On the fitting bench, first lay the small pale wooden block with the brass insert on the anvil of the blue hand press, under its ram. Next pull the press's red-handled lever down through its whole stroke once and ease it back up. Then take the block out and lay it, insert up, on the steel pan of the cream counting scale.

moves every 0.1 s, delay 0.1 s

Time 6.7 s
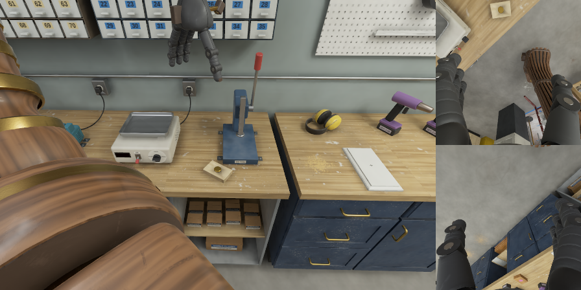C540 R635582227500600500431500572126t500425645i523574647m500574647r477574647e596486160 L488551384500600500569500428126t500576645i523426647m500426647r477426647e427493324

hold
Li500498499r500498499
Li500490495r500490495
Li500486493r500486493
Li500481489r500481489
Li500485491r500485491
Li500488492r500488492
Li500491493r500491493
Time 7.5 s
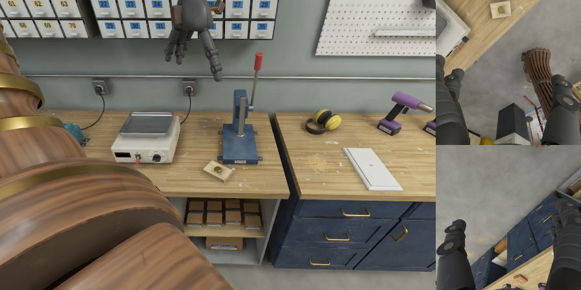C540 R635582227500600500431500572126t500425645i523574647m500574647r477574647e596486160 L488551384500600500569500428126t500576645i523405635m500426647r477405635e427493324

hold
hold
L501501500500499499500
L503504502499498498500
L506508504498496496500
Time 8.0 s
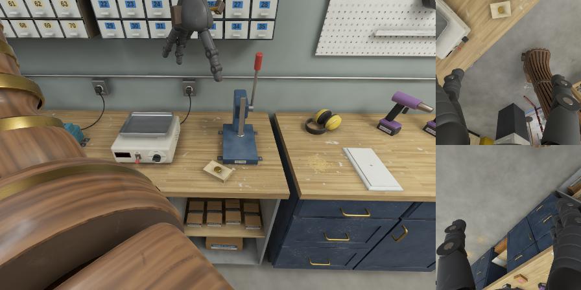C540 R635582227500600500431500572126t500425645i523574647m500574647r477574647e596486160 L489552384501600500570499429126t500576645i523398629m500426647r477398629e427493325

L509513507497494493500
L512518509496491491500
L515521510495489489500
L516522511494488488500
L515521511494488488500
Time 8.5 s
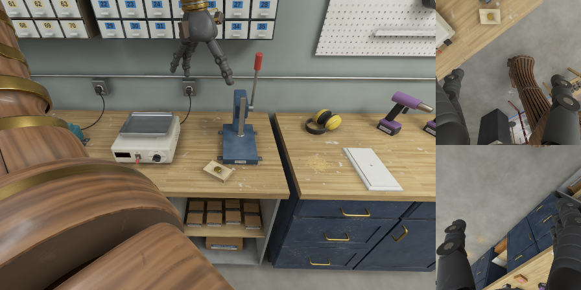C540 R635582227500600500431500572126t500425645i523574647m500574647r477574647e596486160 L496561388518598493579482441126t500576645i523398629m500426647r477398629e426500331

L514521510494487488500
L514519510494487488500
L514518511494488488500
L513518512494488488500
L512518511494487488500
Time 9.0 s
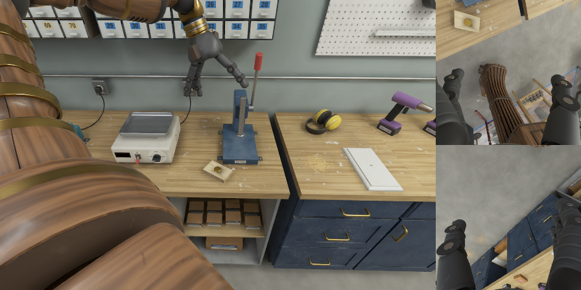C540 R635582227500600500431500572126t500425645i523574647m500574647r477574647e596486160 L504572395541590489583457465126t500576645i523398629m500426647r477398629e423511338

L512517511494487488500
L511516512494487489500
L510516513494487489500
L510515513494487489500
L509515513493486490500
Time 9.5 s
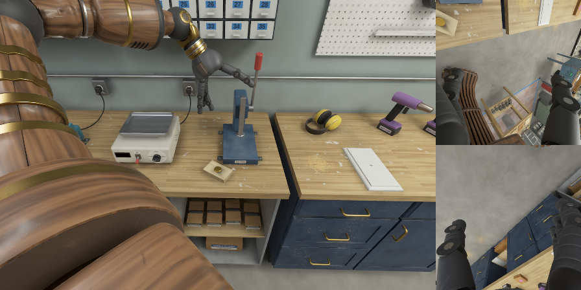C540 R635582227500600500431500572126t500425645i523574647m500574647r477574647e596486160 L511581402563577492577437492126t500576645i523398629m500426647r477398629e420522343

L508515514493486490500
L507516514494486490500
L505516514494485491500
L504517514494485491500
L504517514494485492500
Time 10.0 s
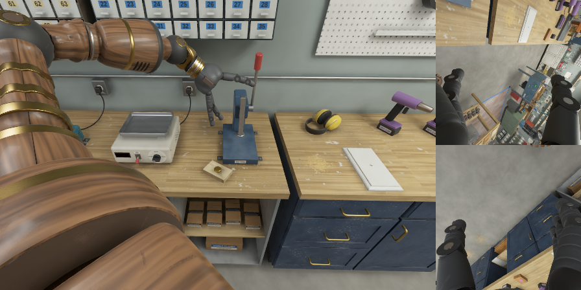C540 R635582227500600500431500572126t500425645i523574647m500574647r477574647e596486160 L515590410577564502562424521126t500576645i523398629m500426647r477398629e417531345

L503517513494485492500
L502517513494485492500
L500517513494485492500
L499517512494484493500
L498517511493484493500
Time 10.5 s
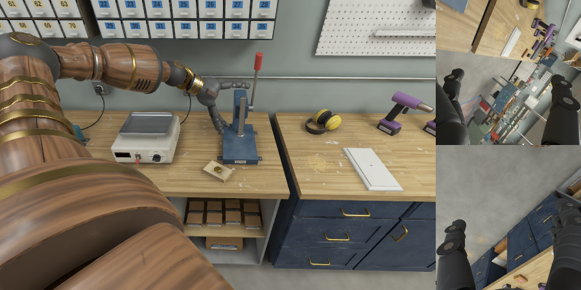C540 R635582227500600500431500572126t500425645i523574647m500574647r477574647e596486160 L516600418583553518540421545126t500576645i523398629m500426647r477398629e415539346

L497518510493484493500
L496518508494484494500
L494518507494484494500
L493517507494484494500
L492518505493484495500
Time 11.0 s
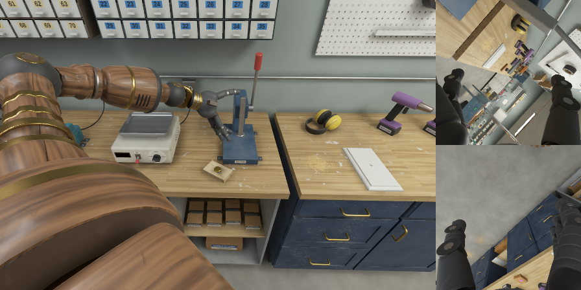C540 R635582227500600500431500572126t500425645i523574647m500574647r477574647e596486160 L514610423581546538513424564126t500576645i523398629m500426647r477398629e412547345

L491519503493484495500
L492515502494487497500
L495510501495491498500
L496507500497494498500
L496506500497494499500
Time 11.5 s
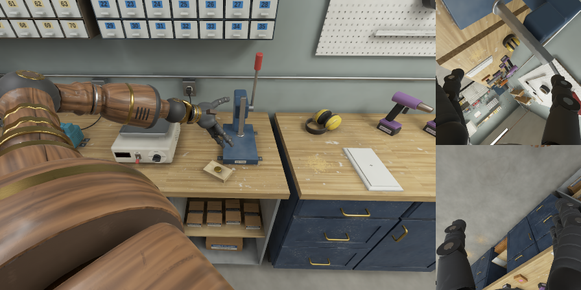C540 R635582227500600500431500572126t500425645i523574647m500574647r477574647e596486160 L510618425573545551491432573126t500576645i523398629m500426647r477398629e410554344

L496506501497494499500e497506498
L495507499497494499500e495513496
L494511498495492498500e493518494
L492513497493490498500e496512496
L491515497493488498500e498507498
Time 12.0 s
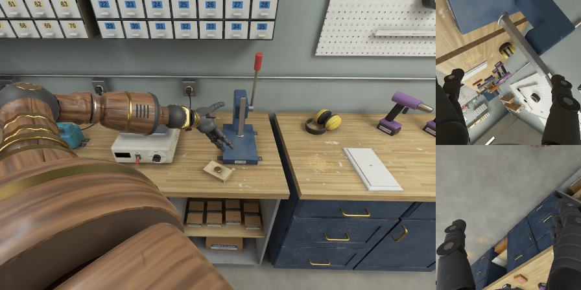C540 R635582227500600500431500572126t500425645i523574647m500574647r477574647e596486160 L507623425567547557479438576126t500576645i523398629m500426647r477398629e407559342

L491517496491487498500e497509497
L490518495490486498500e494522493
L490519493489486498500e493531490
L490520492488486499500e495534489
L492521492487486499500e498535489
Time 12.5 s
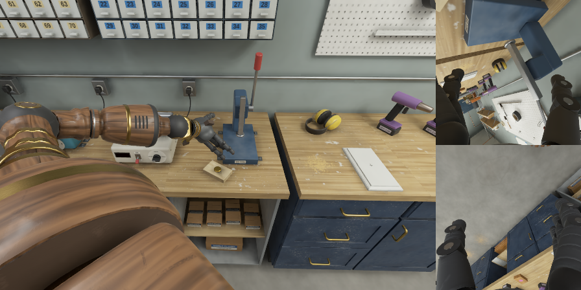C540 R635582227500600500431500572126t500425645i523574647m500574647r477574647e596486160 L501634422553557563457454578126t500576645i523398629m500426647r477398629e405572338

L493520491487487499500e501531492
L494520492487488500500
L494519492487488500500
L495520492486487500500
L495519493486488500500
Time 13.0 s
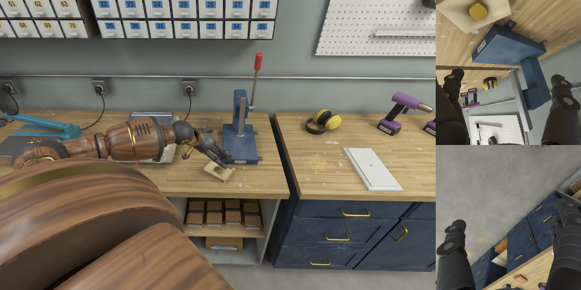C540 R635582227500600500431500572126t500425645i523574647m500574647r477574647e596486160 L497645417539572558438474574126t500576645i523398629m500426647r477398629e407590333

L496519493486489500500
L496519492486488501500
L498519491486489501500
L499518490486490501500
L501514490488492501500
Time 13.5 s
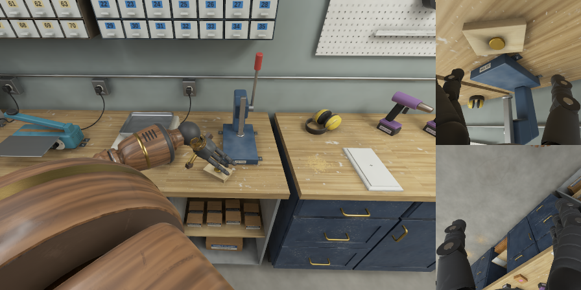C540 R635582227500600500431500572126t500425645i523574647m500574647r477574647e596486160 L495656412527586543423493563126t500576645i523398629m500426647r477398629e416604331

L502510492491494501500
L501507495494496500500
L500504497496498500500
L500501498
hold
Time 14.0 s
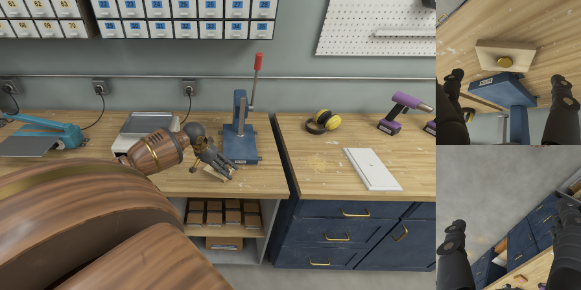C540 R635582227500600500431500572126t500425645i523574647m500574647r477574647e596486160 L496661409523591533418500557126t500576645i523398629m500426647r477398629e420609330

hold
L501504500
L503509500
L504514500
L504518501
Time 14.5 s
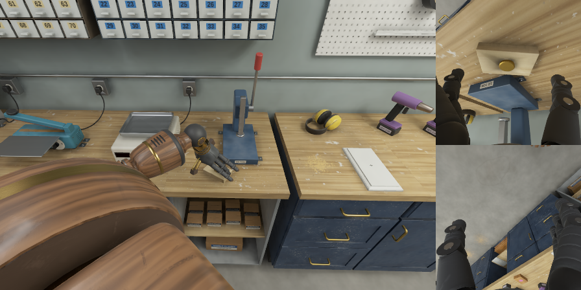C540 R635582227500600500431500572126t500425645i523574647m500574647r477574647e596486160 L497665409523591533418500557126t500576645i523398629m500426647r477398629e423612329

L503518501
L502517500
L501515499
L499512500
L500509500
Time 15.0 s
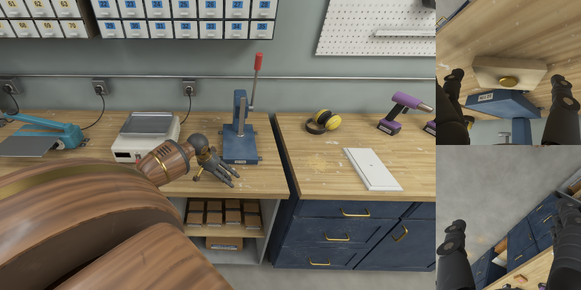C540 R635582227500600500431500572126t500425645i523574647m500574647r477574647e596486160 L498674409523591533418500557126t500576645i523398629m500426647r477398629e427618326

L500506500
hold
L499501499
hold
L500499500
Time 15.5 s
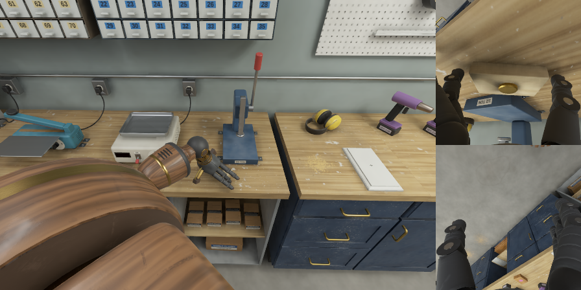C540 R635582227500600500431500572126t500425645i523574647m500574647r477574647e596486160 L498676409523591533418500557126t500576645i523398629m500426647r477398629e427619325

Lt500496500m500504500
Lt500488500m500512500
Lm500512500
Lt500490499m500511499
Lt500492500m500504500
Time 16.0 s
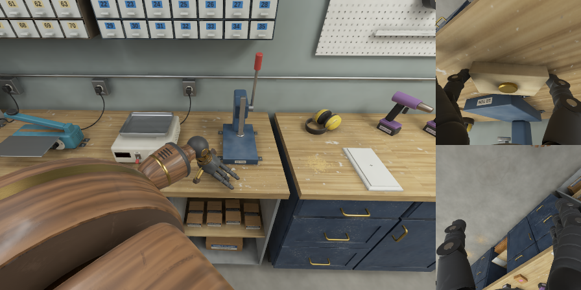C540 R635582227500600500431500572126t500425645i523574647m500574647r477574647e596486160 L498676409523591533418500557108t500564645i523398629m500439647r477398629e428619325

Lt500501500m500501500
Lt500495503i500503502m500518503r500503502
Lt500483503i500506505m500537500r500506505
Lt500472503i500506505m500546496r500506505
Lt500471502i500506505m500543496r500506505
Lt500467500i500506505m500545494r500506505
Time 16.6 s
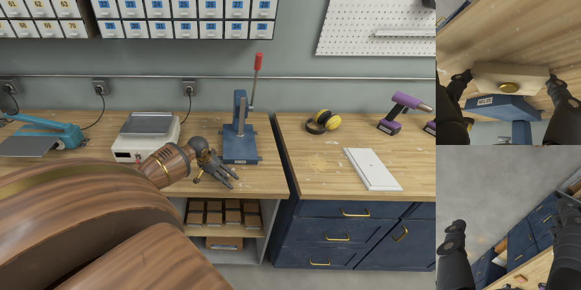C540 R635582227500600500431500572126t500425645i523574647m500574647r477574647e596486160 L498676409523591533418500557104t500565646i523403634m500443647r477403634e427619326

Li500507505r500507505
Lt500469501i500507504r500507504
L500499499i500506504m500547494r500507504
L500494500i500507504r500507504
L500487501500499500500t500470501i500507504m500546494r500507504
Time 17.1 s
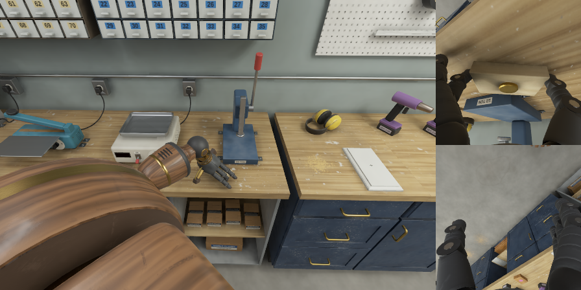C540 R635582227500600500431500572126t500425645i523574647m500574647r477574647e596486160 L498676409523591533418500557103t500563646i523413641m500442647r477413641e427618326

L502478504500497501500t500471501i500504502r500506503
L506473508500494501500i500503501m500545495r500504502
L514474515501490500500
L522480521501486499500t500470501i500503501m500547494r500503501
L530487524501484499500
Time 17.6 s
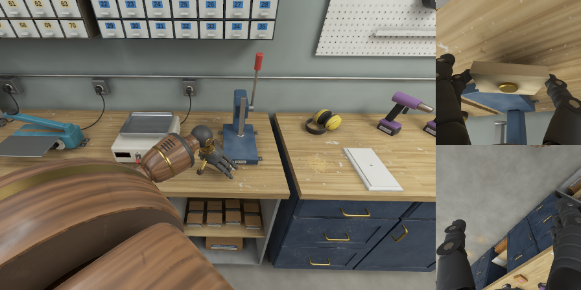C540 R635581227500600500431500572126t500425645i523574647m500574647r477574647e596486160 L504663416518591537410500544103t500563645i523420644m500442647r477421645e437619331

L535492525501483499500
L537494520500484500500
L535493514500485500500
L528492509500488500500
L519492505500492501500
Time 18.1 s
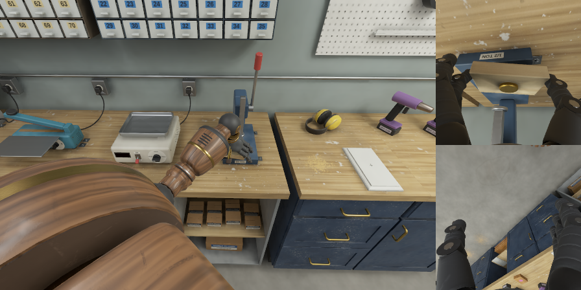C540 R635582227500600500431500572126t500425645i523574647m500574647r477574647e596486160 L520660425508591540402501518103t500563645i523421644m500442647r477423645e467621334

L510495502
hold
hold
hold
hold
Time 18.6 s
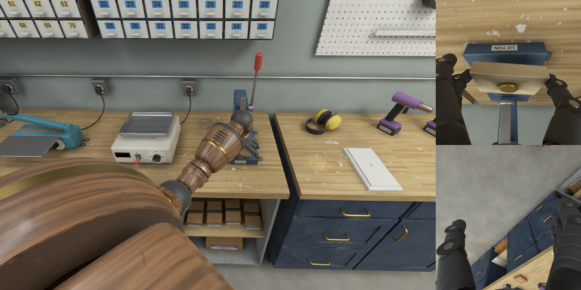C540 R635582227500600500431500572126t500425645i523574647m500574647r477574647e596486160 L524658427505591540401499513103t500563645i523421644m500442647r477423645e472621335

hold
L500502505
L501505512
L503508519500499499500
L504509524
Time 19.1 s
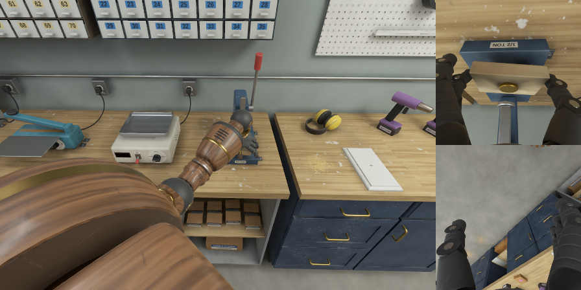C540 R635582227500600500431500572126t500425645i523574647m500574647r477574647e596486160 L525661432505592540401500513103t500563645i523421644m500442647r477423645e475618337

L504507527
L504505527
L503504524
L502503519
R499499499 L501504513
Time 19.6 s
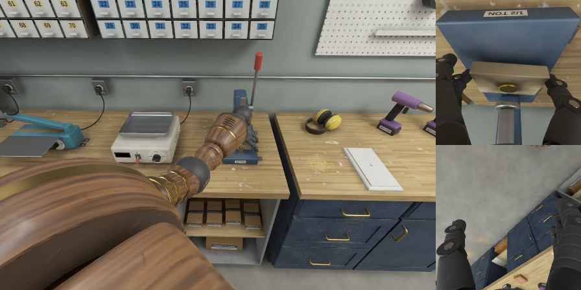C540 R635582227500600500431500572126t500425645i523574647m500574647r477574647e596486160 L527665445505592540401500513103t500563645i523421644m500442647r477423645e486605345

L501505508
L501504504
L500503501
hold
hold
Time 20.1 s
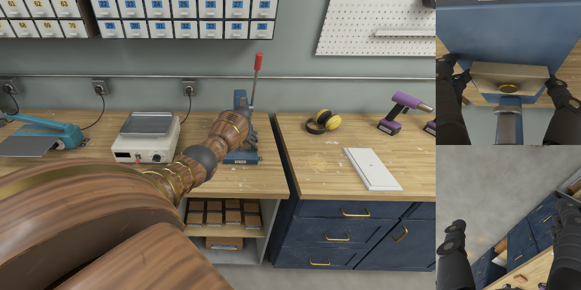C540 R635582227500600500431500572126t500425645i523574647m500574647r477574647e596486160 L527667448506591540401500513103t500563645i523421644m500442647r477423645e489600347

hold
Lt500477502i500501501m500536498
L500500501t500492501i500501500m500512501
L500500500t500501500i500500499m500499500
L500499498t500502500i500500499m500498500
L499498496t500503500i500499500m500498500
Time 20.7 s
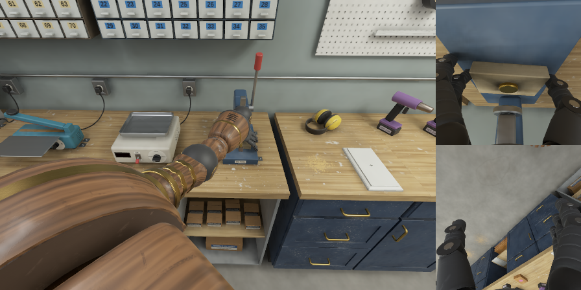C540 R635582227500600500431500572126t500425645i523574647m500574647r477574647e596486160 L527667448506591540401500513107t500565645i523422644m500440647r477423645e489601347

L498496493t500504500m500497500
L497494486t500508501i500488494m500487500r500488494
L497491479t500508500i500483490r500486492
L496488472i500484490r500486492
L495485468i500489492r500487491
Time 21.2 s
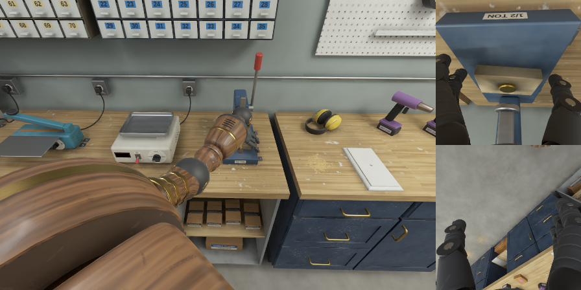C540 R635582227500600500431500572126t500425645i523574647m500574647r477574647e596486160 L526664440506591540401500513126t500574645i523408638m500427647r477412640e480613340

L497482471503500500500t500501500i500492494r500490493
L500477478506499501500r500492493
L503472488509497501500i500497497r500495496
L506468498512496500500
L508465505515496500500i500499499
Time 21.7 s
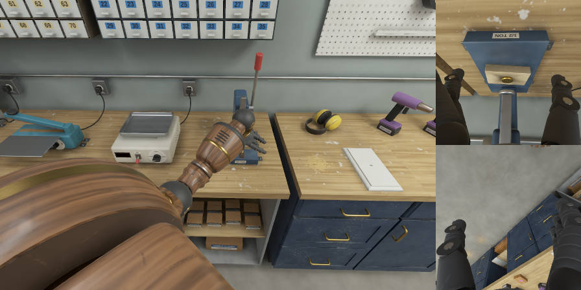C540 R635581227500600500431500572126t500425645i523574647m500574647r477574647e596486160 L526651429504586551401498510126t500576645i523399631m500426647r477398630e473622334

L509464507516496500500i500498498
L509463508517496500500
L509462508517495500500i500496496
L508462507517495500500i500497497
L508463507517496501500i500497498
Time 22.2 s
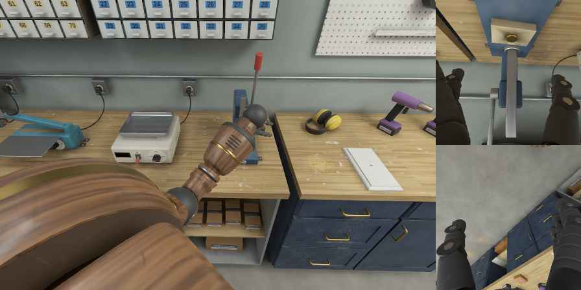C540 R635581227500600500431500572126t500425645i523574647m500574647r477574647e596486160 L531630434498566575400497501126t500576645i523401632m500426647r477398629e479623331

L508463507517496501500
L508462507517496500500i500496497
L507462507518496500500
L507462506518496500500i500499499
L508462506517497500500
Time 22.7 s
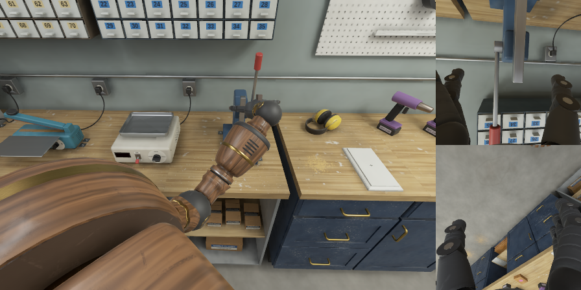C540 R635582227500600500431500572126t500425645i523574647m500574647r477574647e596486160 L535609438491538592400497492126t500576645i523398630m500426647r477398629e487623328

L508462506517497500500
L507462506517496500500i500498498
L506461507517496500500
L505462509517497500500
L505465511516498500500
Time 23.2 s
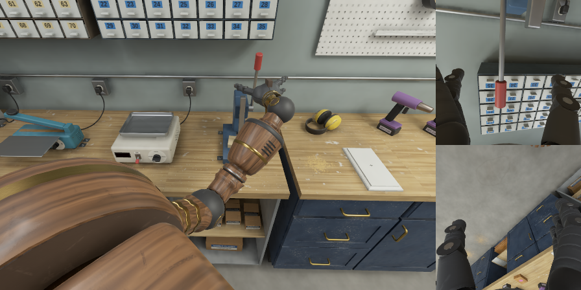C540 R635582227500600500431500572126t500425645i523574647m500574647r477574647e596486160 L539586442485507599401501485126t500576645i523399631m500426647r477398629e495619329

L502472518512498500500
L498480525508499500500
L495487530
L494493533501500500500
L494496530
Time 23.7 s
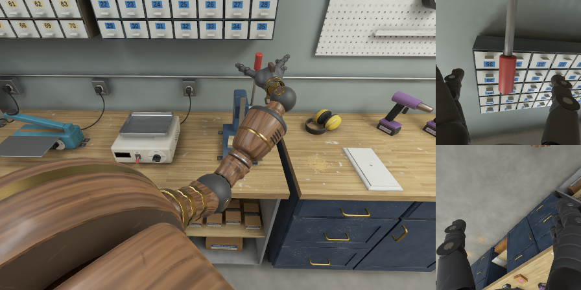C540 R635582227500600500431500572126t500425645i523574647m500574647r477574647e596486160 L538574455482491598402504483126t500576645i523399631m500426647r477398629e498609337

L496498524
L497498517
L498498510
L499499504
hold
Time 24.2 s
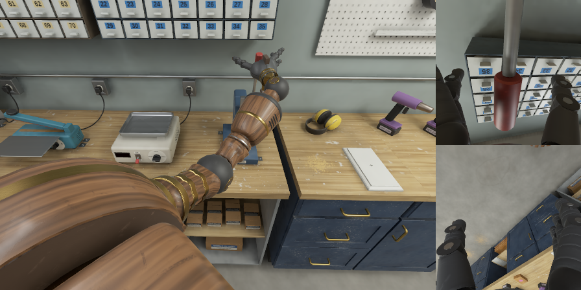C540 R635582227500600500431500572126t500425645i523574647m500574647r477574647e596486160 L537573465482491598402504482126t500576645i523399631m500426647r477398629e499603342

hold
Lt500500498i500499499m500500499r500505504
Lt500500499i500506505m500506501r500512509
Lt500486505i500512509m500516505r500514510
Lt500483505i500509507m500516504r500514509
Lt500485505i500514509m500516504r500515508
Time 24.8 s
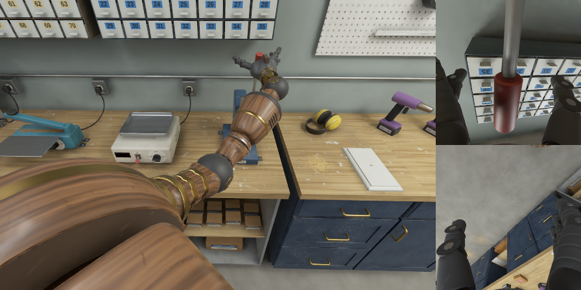C540 R635582227500600500431500572126t500425645i523574647m500574647r477574647e596486160 L537573465482491598402504483117t500570647i523409638m500436649r477410638e499603342

Lt500490502i500515508m500516502r500515508
Lt500492501i500515508m500516501r500515507
Lt500493501i500516507m500516501r500516506
Lt500493500i500516506m500516500r500516505
Lt500494500i500516505m500516499r500516504
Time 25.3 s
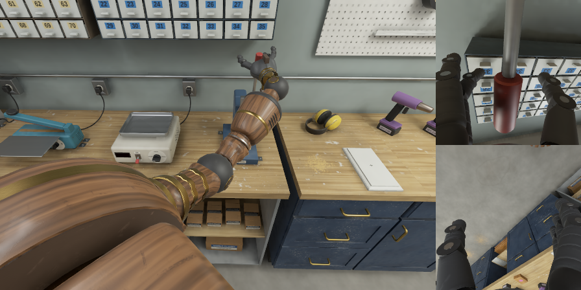C540 R635582227500600500431500572126t500425645i523574647m500574647r477574647e596486160 L537573465482491598402504483077t500555650i523430650m500460652r477433649e499603342

Lt500494500i500516504m500516498r500516503
Lt500494499i500517503m500516497r500516502
L499500499501500500500t500494499i500517502m500515496r500516501
L499500494503499500500t500493499i500517501m500515496r500516501
L499501488506498499500t500491498i500517500m500515495r500516500
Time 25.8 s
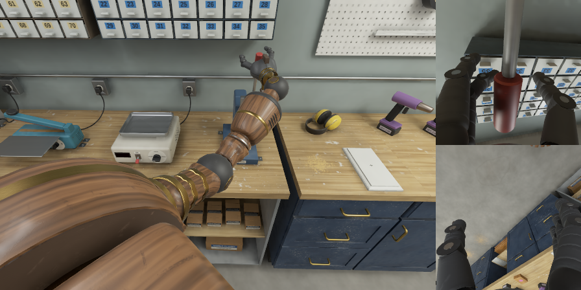C540 R635582227500600500431500572126t500425645i523574647m500574647r477574647e596486160 L536573465482490598402504482044t500546650i523455655m500484649r477457653e498604341

L498503480510496499500t500490497i500517500m500514494r500516499
L498505474513495498500t500490497i500517499m500514494r500516498
L497507470515494497500t500492497i500516498m500513493r500516497
L497509469516494497500i500516497m500513493r500516496
L496511469517494497500i500514496m500513492r500515496
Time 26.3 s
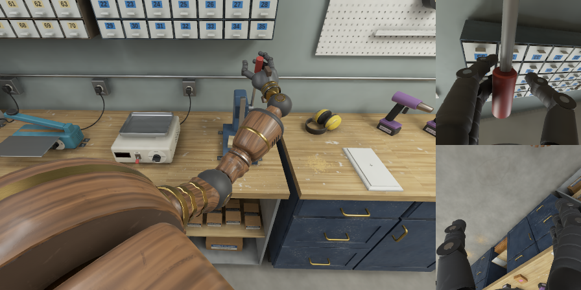C540 R635582227500600500431500572126t500425645i523574647m500574647r477574647e596486160 L535576452473470592404512476013t500533646i523481654m500503641r477481651e498614333

L496513470517494497500i500511496m500512491r500515495
L497515470517494496500i500508497m500510492r500515494
L498518470517495496500i500507497r500512494
L498521471516497496500i500506497r500508495
L498523473515499496500i500505497r500505496
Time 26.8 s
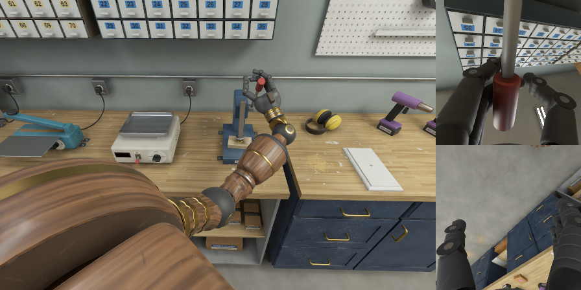C540 R635582227500600500431500572126t500425645i523574647m500574647r477574647e596486160 L534584435462445575408527473000t500532645i523496649m500515632r477503643e500619326

L498523476514500497500i500504497r500504496
L498522479512501498500i500503497r500504496
L499519484509501498500i500503497r500503496
L499516489507501499500i500503497r500503496
L499514491505501499500i500503497r500503496
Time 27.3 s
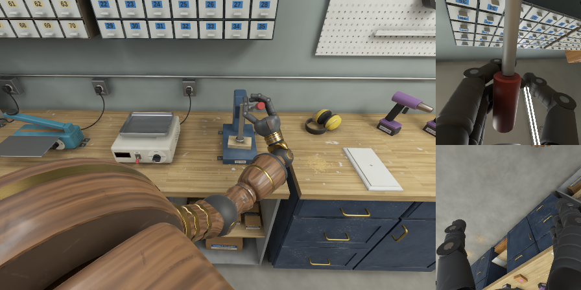C540 R635582227500600500431500572126t500425645i523574647m500574647r477574647e596486160 L534595423459432561409537481000t500531645i523502644m500515632r477509637e502620324

L500517491502502499500i500503496r500503496
L501522490501503500500i500504496r500503496
L501525489500504500500i500505495r500504495
L501527490499504501500i500508494
L500527491499504501500i500510493
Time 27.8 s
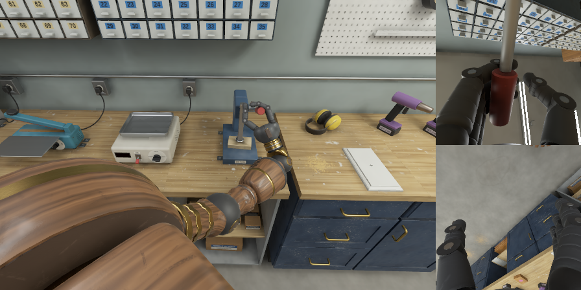C540 R635582227500600500431500572126t500425645i523574647m500574647r477574647e596486160 L533600421459430559410542487006t500531645i523503641m500507637r477510633e503620324

L500526492
L500523494499502502500
L500519496
hold
hold
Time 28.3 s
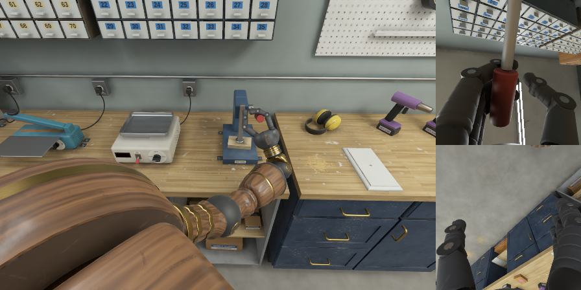C540 R635582227500600500431500572126t500425645i523574647m500574647r477574647e596486161 L534604419459430559411544490006t500531645i523504640m500508637r477511631e503620323

Lr500502498
Lr500502497
L499515498
L499516498498502503500r500502497
L499517498
L499519497r500503497
L500520497
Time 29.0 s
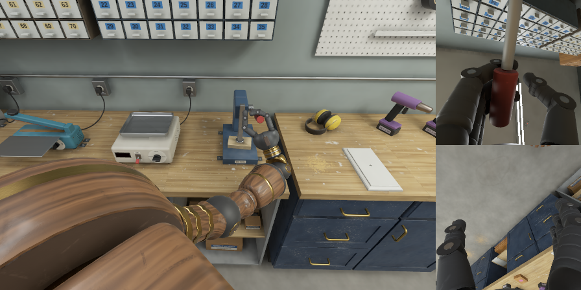C540 R635582227500600500431500572126t500425645i523574647m500574647r477574647e596486161 L534604419460430559410544491006t500531645i523503640m500507637r477512629e503620323

L500520497
L500520497497502503500
hold
hold
L499515498498500504500t500495500i500482509m500485509r500476517
